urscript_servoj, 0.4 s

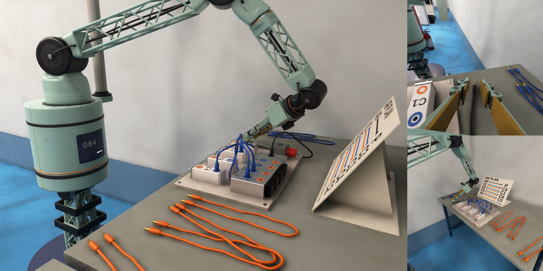R joints -21 66 76 33 82 25, 657 436 849, -73 30 -62, 38 92 0, 34. Torso joints 155. Base. Camera 1077 -735 1208, -48 83 -29, 87 50 0
servoj([-0.3676, 1.1549, 1.3305, 0.5732, 1.4263, 0.4406])
rq_move(205)
set_torso([0.155])
set_base([0.000, 0.000, 0.0000])

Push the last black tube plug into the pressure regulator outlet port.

servoj([-0.3683, 1.1732, 1.3293, 0.5747, 1.4031, 0.4316])
rq_move(223)
set_base([0.000, 0.000, 0.0002])
